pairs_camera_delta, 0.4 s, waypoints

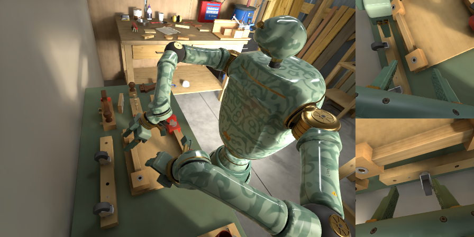R -210 95 690, -71 62 34, 28 68 -68, 66. L -66 168 549, -51 25 83, 72 65 24, 66. Base. Camera 671, 11 -73 -68

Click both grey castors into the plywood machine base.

R: position x=-44 y=+28 z=-27 rotation rx=-0.3 ry=-2.5 rz=-1.0 | L: position x=-49 y=+29 z=-14 rotation rx=-24.0 ry=+3.7 rz=+9.3 | base forward=+0 left=+0 turn_left=+0.0
